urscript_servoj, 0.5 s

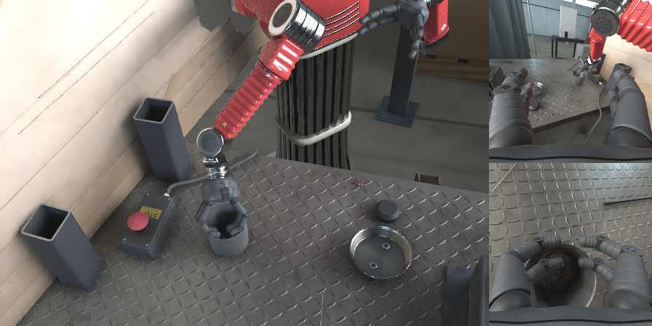R joints 110 2 129 101 132 44 148, 530 -600 109, 58 -30 -76, -23 -95 20, 22, tips 18 -19 131, 18 19 131, -18 19 131, -18 -19 131. L joints 25 17 -18 143 -119 66 -87, 382 -20 362, 37 -92 -7, -92 -38 11, 126, tips 18 74 147, 18 -74 147, -18 -74 147, -18 74 147. Torso joints 552. Camera 1208 -776 1199, -60 23 -77, 46 88 -10
servoj([1.9114, 0.0280, 2.2494, 1.7662, 2.3019, 0.7731, 2.5800]) # right
rq_move(210) # right
set_thumb([0.018, -0.019, 0.131]) # right
set_index([0.018, 0.019, 0.131]) # right
set_middle([-0.018, 0.019, 0.131]) # right
set_ring([-0.018, -0.019, 0.131]) # right
servoj([0.4298, 0.2917, -0.3204, 2.5045, -2.0779, 1.1558, -1.5268]) # left
rq_move(0) # left
set_thumb([0.018, 0.074, 0.147]) # left
set_index([0.018, -0.074, 0.147]) # left
set_middle([-0.018, -0.074, 0.147]) # left
set_ring([-0.018, 0.074, 0.147]) # left
set_torso([0.552])

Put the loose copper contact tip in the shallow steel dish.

servoj([2.0056, -0.1000, 2.2644, 1.9139, 2.2924, 0.8100, 2.5561]) # right
rq_move(196) # right
set_thumb([0.018, -0.023, 0.131]) # right
set_index([0.018, 0.023, 0.131]) # right
set_middle([-0.018, 0.023, 0.131]) # right
set_ring([-0.018, -0.023, 0.131]) # right
